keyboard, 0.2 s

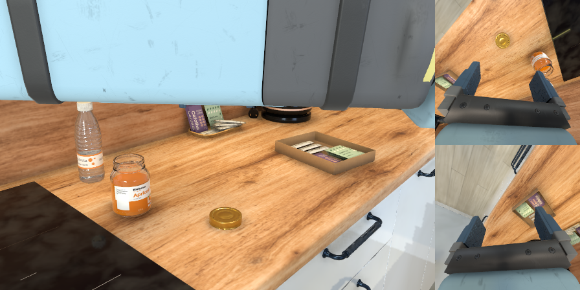R 405 104 797, 0 100 0, -100 0 -3, 94. L -1 137 623, 0 100 0, -100 0 -3, 94. Camera 366, 0 33 94, 100 -1 0

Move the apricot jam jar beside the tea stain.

L> a45 f14 w7
